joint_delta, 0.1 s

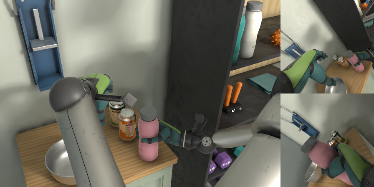R joints 23 -2 -66 63 72 21 41, 502 241 106, 19 98 -1, 98 -19 0, 34, tips 16 20 123, 21 73 124, 4 66 124, -13 69 122, -28 84 109. L joints -18 59 34 116 98 -62 -33, 443 392 327, 29 -24 -92, -72 58 -38, 86, tips 15 1 125, 21 -99 126, 4 -100 125, -12 -100 122, -28 -99 105. Camera -83 622 740, 70 -45 -55, -54 -84 0

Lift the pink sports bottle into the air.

R500500500500500500500485t502528492i499482496m500494497r501491497l500498500 L557539426457581482415498t500497500i500502500m500502500r500501500l500502501
